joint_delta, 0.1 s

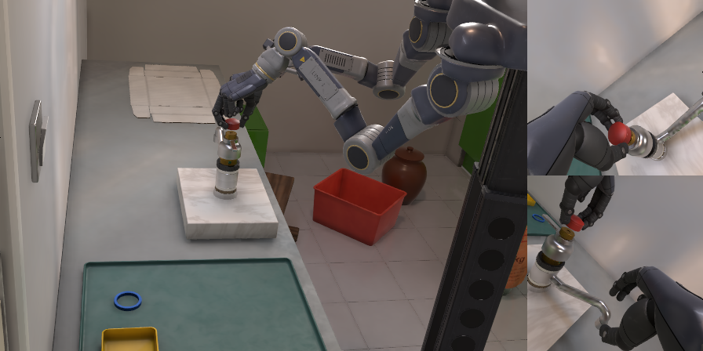R joints 70 46 -78 94 71 -49 -30, 547 -209 201, 27 21 -94, 74 57 34, 46, tips 15 17 124, 24 77 125, 7 77 125, -10 40 66, -21 39 60. L joints -49 46 16 81 -40 -96 36, 533 -38 249, 0 0 -100, -96 -29 0, 26, tips 16 -26 124, 24 -68 125, 4 -66 125, -10 -42 57, -22 -41 51. Torso joints 694. Base. Camera 375 1434 884, 4 -89 -46, -99 -11 11

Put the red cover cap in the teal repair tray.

R499500500499500501500501t500499500i500500500m500500500r500500501l500500501 L501502499500499498498485t503463484i497521493m501518492r500499499l500500501 B500500500
